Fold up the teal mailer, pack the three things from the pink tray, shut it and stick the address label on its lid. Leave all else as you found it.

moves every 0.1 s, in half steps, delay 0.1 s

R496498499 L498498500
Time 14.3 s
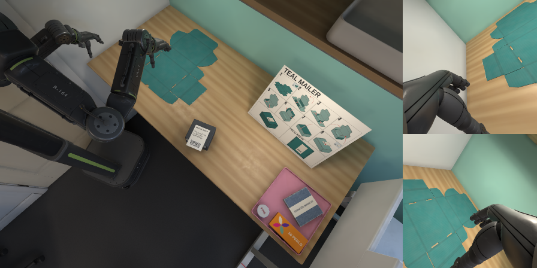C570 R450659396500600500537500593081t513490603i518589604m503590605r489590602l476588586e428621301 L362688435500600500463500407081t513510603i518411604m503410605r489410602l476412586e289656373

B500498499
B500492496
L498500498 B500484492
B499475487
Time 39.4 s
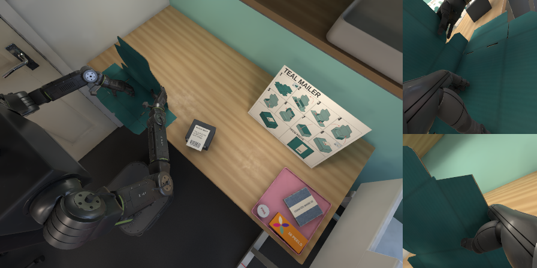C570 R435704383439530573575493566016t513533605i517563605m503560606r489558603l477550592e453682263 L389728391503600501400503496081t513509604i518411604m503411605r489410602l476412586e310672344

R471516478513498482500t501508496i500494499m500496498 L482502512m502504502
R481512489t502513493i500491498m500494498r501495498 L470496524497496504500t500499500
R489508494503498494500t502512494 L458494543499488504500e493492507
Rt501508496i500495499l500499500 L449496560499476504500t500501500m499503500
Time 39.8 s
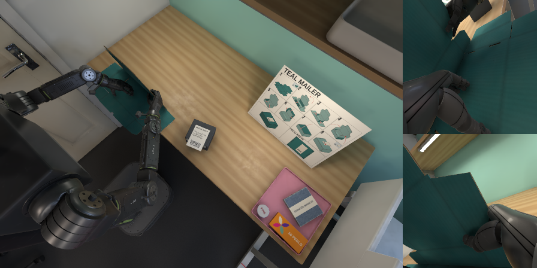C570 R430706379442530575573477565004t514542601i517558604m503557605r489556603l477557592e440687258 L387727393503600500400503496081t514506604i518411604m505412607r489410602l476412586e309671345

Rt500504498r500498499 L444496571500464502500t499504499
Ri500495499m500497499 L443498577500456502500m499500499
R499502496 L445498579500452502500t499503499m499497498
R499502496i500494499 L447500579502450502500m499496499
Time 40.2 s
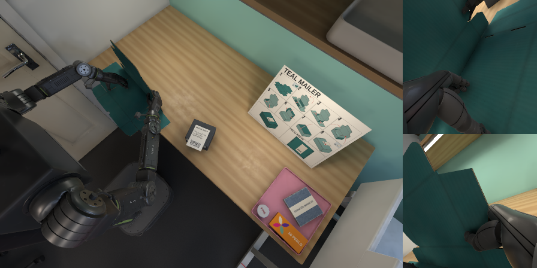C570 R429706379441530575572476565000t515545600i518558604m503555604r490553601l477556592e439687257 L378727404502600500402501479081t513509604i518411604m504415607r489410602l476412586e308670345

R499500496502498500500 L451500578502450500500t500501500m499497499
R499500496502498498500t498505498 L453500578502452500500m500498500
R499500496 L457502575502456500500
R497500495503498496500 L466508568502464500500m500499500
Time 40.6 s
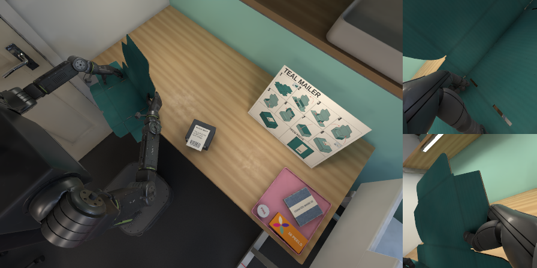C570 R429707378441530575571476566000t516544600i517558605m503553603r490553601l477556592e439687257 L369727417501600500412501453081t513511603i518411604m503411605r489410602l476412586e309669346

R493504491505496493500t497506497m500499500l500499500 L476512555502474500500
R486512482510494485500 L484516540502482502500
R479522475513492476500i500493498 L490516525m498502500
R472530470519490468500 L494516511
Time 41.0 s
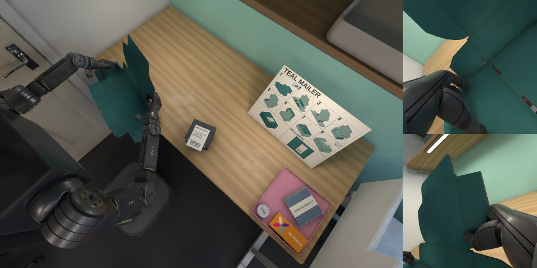C570 R428707377441530575569472566000t516544601i517558605m503552603r490553601l477555592e437688257 L365728427502600501421502439081t514512603i518411604m505408604r489410602l476412586e312669349

R468538467519488464500i500492498 Lm497504501
R468544467519488464500t494504498i500490498 Lt500497501
R472548470517490466500t493501499i500488497e472502496 Lt500496501m496506502
R477548477510492471500t492500500i501487497e488502498 Lt501495502m496506503
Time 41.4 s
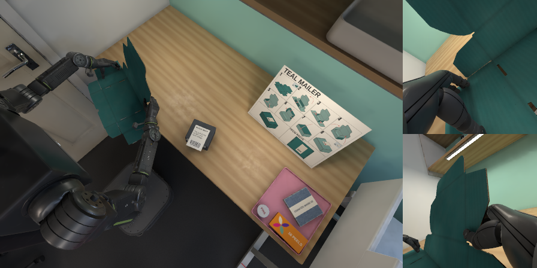C570 R423712372442533575558453566000t518547599i517562605m503552603r490553601l477555592e429689255 L365728429502600502422502437081t512513602i518411604m506407603r489410602l476412586e313669350

R482544481505494477500e500500498 Lm495507503
R486542484499498482500t491496502i501486497e503500496 Lt502494502
R489532490498498486500t496501499i500489498e503500496 Lt502494502m495508503
R493522495t499505497i499489498 Lt502494502m495509503
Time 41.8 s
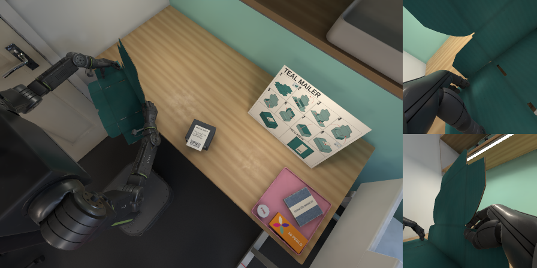C570 R421718369444537575548441565000t517547600i518563605m503552603r490553601l477555592e428689255 L365728428502600502422503438081t511513602i518411604m505407604r489410602l476412586e313669350

Lt503493502
Rt498503499 Lm495510502
R498504500498500500500t497501500 Lt503493502m495510502
hold
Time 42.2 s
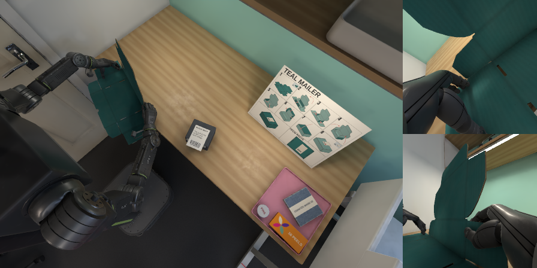C570 R420721368446539574546440566000t519550598i517563605m503552603r490553601l477555592e428689255 L365728428502600503422503438081t512512602i518411604m504408605r489410602l476412586e313669350

Ri501488498 Lt503493502m495511502
Lt503492502
hold
Lm496511502
Lt503492502
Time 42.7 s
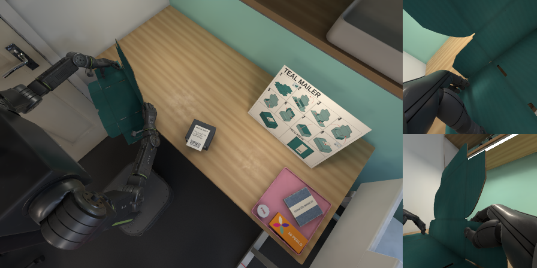C570 R420721368446540574546440566000t519550598i517563605m503552603r490553601l477555592e428689254 L365728429502600502422503438081t513511603i518411604m502409605r489410602l476412586e313669350

Lt503491502m497512502
hold
Lt503491502
Lt502492502m498512503
Lt502494501
Lt501495501m499512503
Lt501497500m499512502
Lt501498500
hold
Lt500497500m499512502
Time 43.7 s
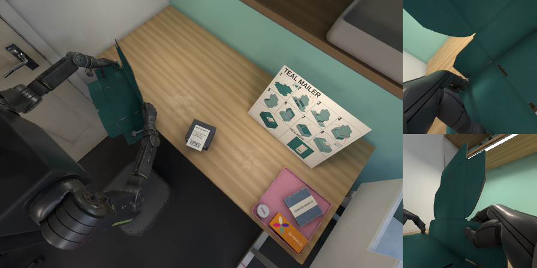C570 R420721368446540574546440566000t519549598i517563605m503552603r490553601l477555592e428689254 L365728429502600502422503437081t514509603i518411604m502410605r489410602l476412586e313669350

hold
Lm500512502
hold
hold
Lt499497501
hold
hold
hold
Lm500512502
Lt498496500
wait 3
Lt498497501
hold
Lm501512501
hold
hold
Lt497496501
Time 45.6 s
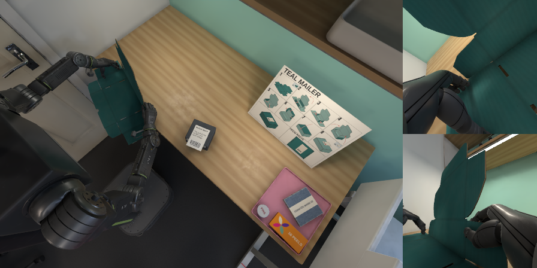C570 R420721368446540574546440566000t519549598i517563605m503552603r490553601l477555592e428689254 L365728429502600502423503437081t514510603i518411604m503411605r489410602l476412586e313669350

R503502505498500502500 L497516494496498501500
R514498512493502505500 L499514492496494501500
R527494520488504512500 L501512490498490502500t497496500m500512502
R540490530483506518500 L504510486498486502500
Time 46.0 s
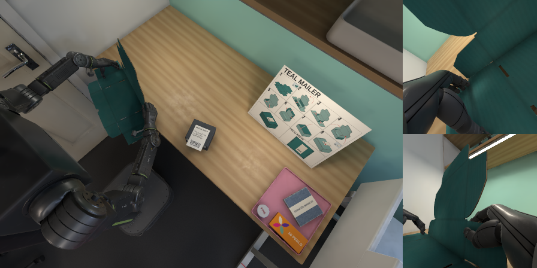C570 R421721369446540574547442566000t519549599i517562605m503552603r490553601l477555592e428689255 L365728429502600502423502436081t512509603i518411604m503410605r489410602l476412586e313670350

R549486537483508524500t496505497i500492498 L504508484498482502500
R553488540481510524500t495506497 L506510483498480502500t501498500m501511502
R553490540482512526500 L508510483498480502500t502498501
R553492540482512526500 L509510481498480502500t502499501
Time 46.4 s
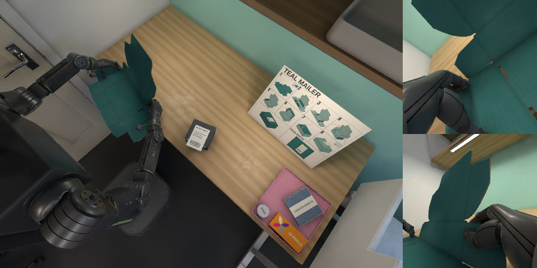C570 R427719374443540572556454569000t519547599i516560605m503552603r490553601l477555592e435688258 L366728428501600502430502429081t510508602i518411604m503411605r489410602l476412586e313671348

R551492541482512528500 L511510481496480501500
R552494546482514530500 L511510481496478501500t502498500m501509502
R548496545484514528500t498503498i501495499 L510510483496480501500t501498500m501508502
R536498533489510521500t500501500i500499500 L508512487498484502500m501507502
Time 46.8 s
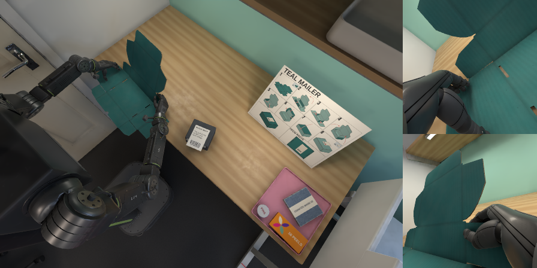C570 R436718381442539572566472569000t518547600i516560605m503552603r490553601l477555592e442685264 L367728426501600502439503421081t512508603i518411604m503413605r489410602l476412586e314674344

R522498519494506513500t501500500i500501500m500501500r500501500l500501500 L506514489m501507502
Rt501500499i500503500m500502500r500502500l500502500 L503516490t501499501m501506502
Rt500499499i500503500m500503500r500503500l500503500 L501518492
Rt500498499i500503500m500503500r500503500l500504500 L501518492496500501500t504499501m501505501
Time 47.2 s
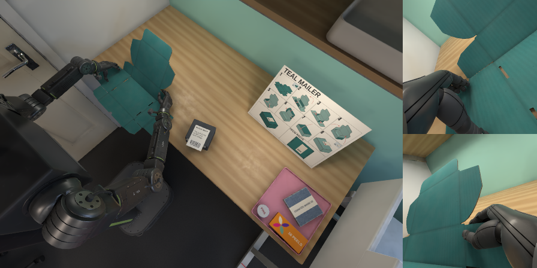C570 R440718386441537572572482568000t519545601i516561605m503553603r490554601l477555592e445682269 L368728425501600503445503417081t511507603i518411604m503413606r489410602l476412586e315675342

R502496500497502504500t498485503i500508500m500508501r500508501l500507500
R507486505492504511500t496478504i501509500 Lm501504501
R512472512487508520500t495478504i502509500m500505501r500504501 Lt505499500
R518462517482510528500t496485502i502506500r500501500 Lt506499500m502503501
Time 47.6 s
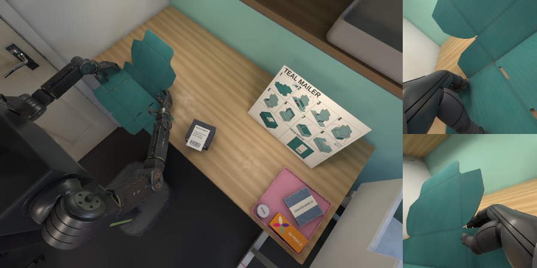C570 R441717386441536572573485567018t517534602i516569605m503560604r490561602l477562592e446682269 L368728425501600503445503417081t511507603i518411604m503413606r489410602l476412586e315675342

R517456521479512533500t497491501i502504500m500500501
R517456525477512537500i502501500 Lm502502501
R513460526476514539500 Lt507500500
R506464527479512535500i501498500
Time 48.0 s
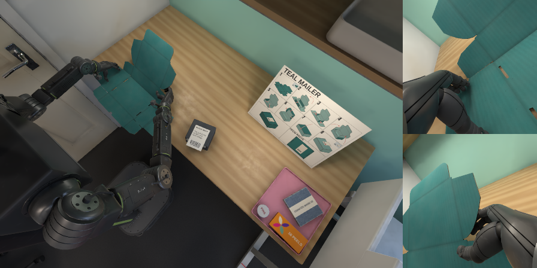C570 R444711389440533572578505562037t513519604i518575605m503561605r490561602l477563592e456678271 L368728425501600502445502417081t511507603i518411604m503412605r489410602l476412586e315675343

R503472523484510528500e532466529 Lt508500501m502502501
R500482516490506517500i500497500e521476521 Lm502501501
Re511488512 Lt508500501
Ri499497500 Lt509500500m502500501
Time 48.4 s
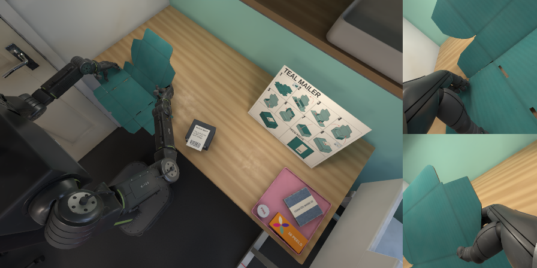C570 R445705393439530573579525556037t513518604i519573605m503561605r490562602l477563592e462672276 L368728425501600502445502417081t511507603i518411604m503413606r489410602l476412586e315675343

Lm502499501
R500498500
hold
Lm502499500
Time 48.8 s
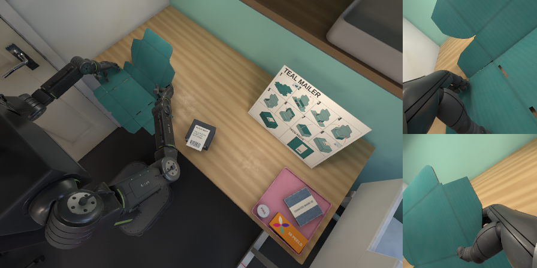C570 R444705394439530573579527555036t513518604i518571605m503561605r490562602l477563592e462672276 L368728425501600502445502417081t514508603i518411604m503412606r489410602l476412586e315675343

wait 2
Lm502498500
R500502502500502502500t500504500m500495500r500496500l500497500
R501510504495504507500r500495500l500496500
R503520508492508513500t500504500m500495500 Lt506499500m501497501
R504526513488510516500t500504500m500495500r500495500l500495500
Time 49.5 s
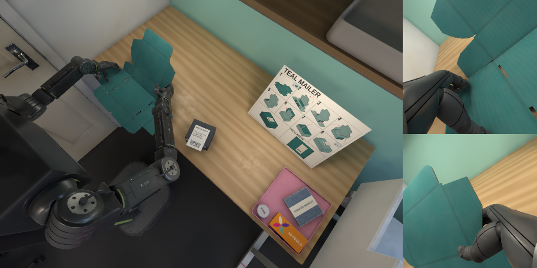C570 R445706394439529574579528554032t513520604i518570605m503558605r490559602l477561592e462672277 L368728425500600502445502417081t514508603i518411604m503412605r489410602l476412586e315675343

R506526513487510518500m500495500r500495500l500495500
R510524514487508518500t500503500m500495500l500495500 Lm502497501
R511518512490506515500t500503500m500494500r500495500l500494500 Lt505500500
R511512510t500503500m500494500r500495500l500494500 Lt504500500
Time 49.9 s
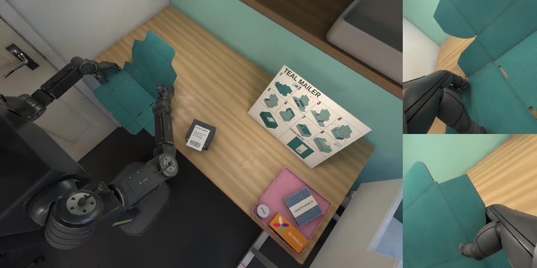C570 R445710396440528575578539548025t513524604i518570605m503552605r490553602l477555592e460671280 L368728425501600502445502417081t514508603i518411604m503411605r489410602l476412586e315675342

R507508507495502505500t500504500m500494500r500495500l500494500
Rt500504500m500494499r500495500l500494500
Rt500504500m500498499r500495500l501494500
R500502500500500500500t500504500m500500499r500495500 Lt503499500
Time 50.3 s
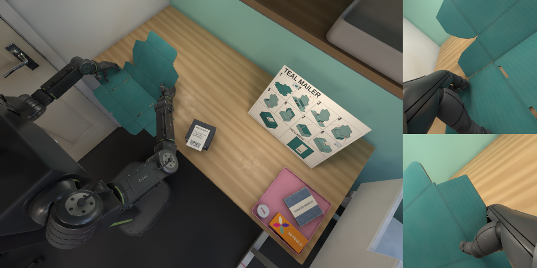C570 R447711397440528575577544546018t513528604i518570605m503546606r490547602l476548592e460669282 L368728425501600503445503417081t514508603i518411604m503411605r489410602l476412586e315675342

Rt500504500m500501500 Lm502496500
Rt500504500
R500500500t499504500 L503514494
Rt499504500 L503508496t502499500
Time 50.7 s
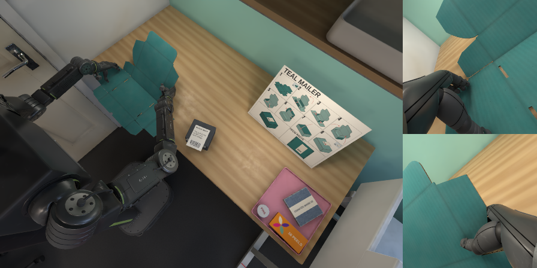C570 R447711397440528575577544546013t513532604i518570605m503546605r490543602l477544592e460669283 L368728424501600502445502417081t514507603i518411604m503411605r489410602l476412586e315675342

Rt500503499i500497500m500498499r500509500l500509500 L503500496
Rt501510496i500493500m500496498 L502494498498504500500
Rt502517492i500489499m500493497 L500490502498512502500
Rt502518491m501493497 L490490511498524502500t498503501
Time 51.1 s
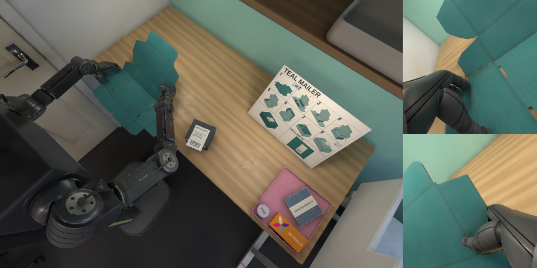C570 R447712398440528575577544546009t513536604i518568605m503546605r490549602l477550592e460669282 L368728425501600502445502417081t516507603i518411604m504408605r489410602l476412586e315675342

Rt502517492i500494499m501490496r500499500l500500499 L483492518498536500500t497504501m499502500
Rt501515493i500498500m501488495 L479496523500544500500m498503500
Rm501487494 L481498524500542500500
Rr500499500l500499500 L483502518500532500500t499500500
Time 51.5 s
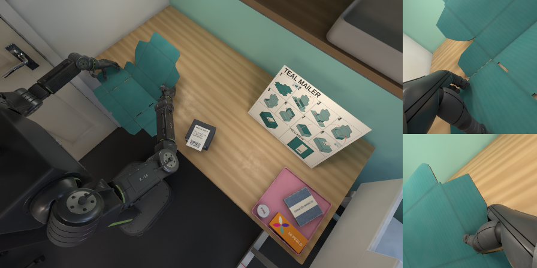C570 R447711398440528575577544546000t514540602i518559604m503547606r490551602l477552591e460669282 L366727427500600501431501428081t514511603i518411604m504409605r489410602l476412586e312671348

Rm502487494r500499500 L490508511500520500500
L495516503
R499496496 L498520500
R497496494502500498500
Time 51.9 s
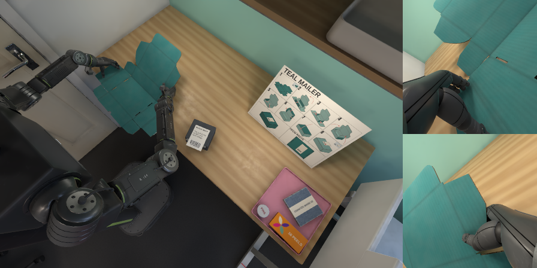C570 R447711398440528575577544546000t515540603i518559604m505546606r490549602l477551591e460669282 L364728430501600501421501439081t513511603i518411604m504410605r489410602l476412586e313668352

R491490491505496493500t498514494m499486493
R480480481511492481500
R470472472518488472500
R461472462523484465500i500499500m500485492r500499500l500499500 L499516496
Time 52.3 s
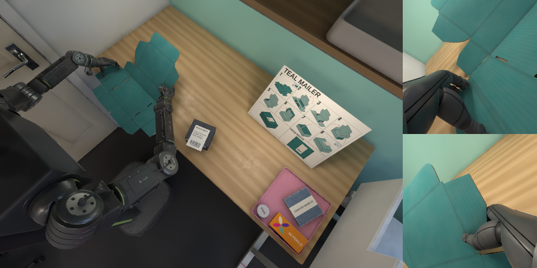C570 R445710396440528575578540548000t515541603i518559604m504546607r490549602l477551591e460670280 L364728430502600502421503439081t512511603i518411604m504410604r489410602l476412586e314668352

R457476460525482463500 Lm498500502
R456484455527482465500 Lt502499501
R454490455527482465500 Lt503499501
R450496455529486466500t496514493m498484491 Lt504499501
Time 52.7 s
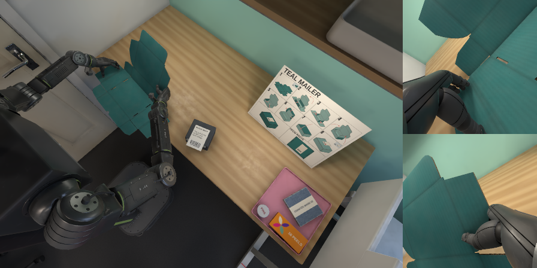C570 R439706390439531573579517559000t516541603i518558604m506547607r490548602l477550591e458677271 L364728430502600502421503439081t510511603i518411604m504410605r489410602l476412586e314668352

R448502454529490466500t495511495i499496499 Lt505498501
R448510454529494466500
R450518455529496464500i500495499m501482490r500499500l500499500 Lt505498501m499502502
R451526457527494463500 Lt505498501
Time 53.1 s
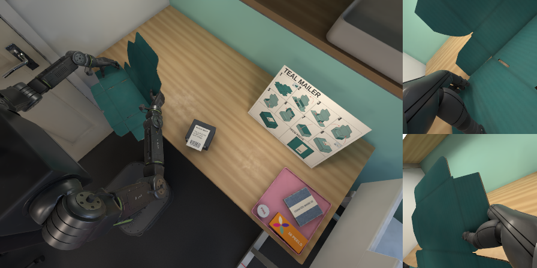C570 R432705382440530575576491564000t516543602i517557604m503547607r490548602l477550591e447685262 L364728430502600503421503439081t511511603i518411604m503409605r489410602l476412586e314668352

R455530459526492461500 Lm500503502
R459536464522488461500t494510495 Lt505498501m500504502
R460542466519486462500 Lm501505502
R464544471517486464500t490510495i500494499m502491495 Lt505497501m501506502
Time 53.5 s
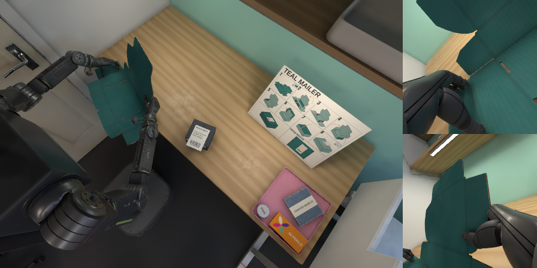C570 R425709375444530577569465564000t518543603i517558604m503540604r490547602l477549591e430689255 L364728430502600503421503439081t512511603i518411604m502407605r489410602l476412586e314668352

R465548473515488466500t488507496i500491498e472500498 Lt505497501m502507501
R471546478512490469500 Lt505497501m502508501
R476540485508492475500t494510495i501492499m501497499 Lm503509501
R483530494 Lm503510502
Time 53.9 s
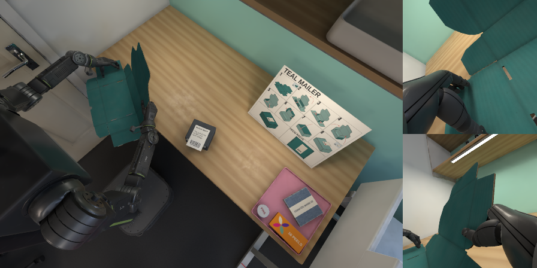C570 R421714370445533577556447564000t521547600i516562605m503538604r490547602l477549591e425689254 L364728430501600502421503439081t512512603i518411604m502407604r489410602l476412586e314668352

R488518498 Lt506496502
Lm503510503
Lt506495502m503511503
Lm503511503
